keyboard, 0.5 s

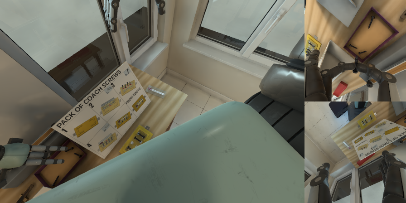R -41 174 366, -1 100 1, -90 0 -44, 126, tips 0 -75 145, 23 74 147, 0 74 147, -23 74 147. L -438 551 55, 25 96 10, -97 25 2, 2, tips 0 12 129, 23 -90 139, 0 -8 130, -23 -95 136. Camera 708, 0 87 49, 100 0 0

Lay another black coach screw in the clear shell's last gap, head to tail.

L> d79 r100 w16 i1 e31 l1 x1
